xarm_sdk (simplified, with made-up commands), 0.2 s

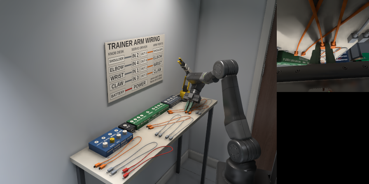R 392 -318 837, 22 67 -71, -95 32 0, 11. Base. Camera 247 1079 1463, 32 -89 -34, -94 -33 -1
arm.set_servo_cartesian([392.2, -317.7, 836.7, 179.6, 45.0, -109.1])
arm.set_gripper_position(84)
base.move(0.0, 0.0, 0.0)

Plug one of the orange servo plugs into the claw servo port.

arm.set_servo_cartesian([392.4, -318.1, 839.8, 179.7, 45.0, -109.0])
arm.set_gripper_position(1)
base.move(0.0, -0.1, 0.0)
